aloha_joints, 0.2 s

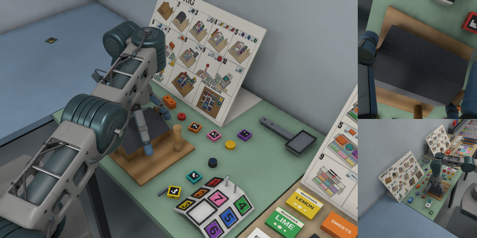R joints 114 -136 72 18 -79 90 122, 416 99 61, 1 0 -100, 94 -34 1, 160, tips 0 -94 158, 124 0 139, 0 94 158, -124 0 139. Torso joints 575. Base. Camera 16 -527 747, 49 55 -67, 74 -67 -1
[1.994, -2.380, 1.253, 0.309, -1.385, 1.575, 2.122, 1.00, 0.000, -0.094, 0.158, 0.124, 0.000, 0.139, 0.000, 0.094, 0.158, -0.124, 0.000, 0.139, 0.575, 0.000, 0.000, 0.000]

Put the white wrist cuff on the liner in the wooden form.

[1.969, -2.362, 1.184, 0.378, -1.366, 1.575, 2.109, 1.00, 0.000, -0.093, 0.158, 0.124, 0.000, 0.138, 0.000, 0.094, 0.158, -0.124, 0.000, 0.138, 0.575, 0.000, 0.000, 0.000]
